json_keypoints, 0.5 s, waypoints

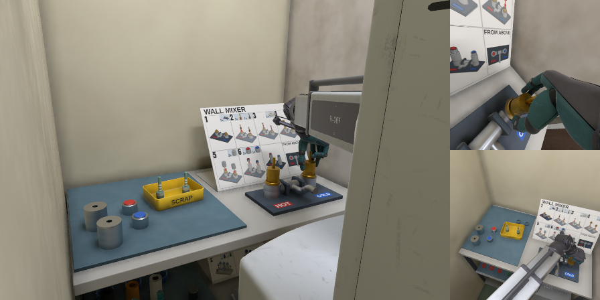R 651 -314 98, -1 1 -100, 32 -95 -1, 52, tips 15 14 122, 24 81 123, 7 81 123, -9 31 78, -18 32 69. Base. Camera -147 353 433, 88 -39 -28, -40 -92 2
{"arm": {"points": [652.5, -315.1, 217.5, 639.9, -280.0, 97.9, 663.0, -348.5, 97.2], "thumb": [15.0, 13.8, 121.8], "index": [23.8, 81.1, 122.8], "middle": [6.7, 81.2, 123.0], "ring": [-8.9, 31.2, 77.8], "little": [-17.8, 31.8, 69.0]}, "base": [0.0, 0.0, 0.000]}

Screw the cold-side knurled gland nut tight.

{"arm": {"points": [649.6, -314.0, 218.3, 616.1, -305.9, 98.2, 683.7, -322.0, 98.4], "thumb": [14.9, 15.8, 121.7], "index": [23.8, 77.1, 122.8], "middle": [6.8, 78.2, 123.0], "ring": [-9.0, 31.2, 77.6], "little": [-17.4, 32.6, 69.7]}}
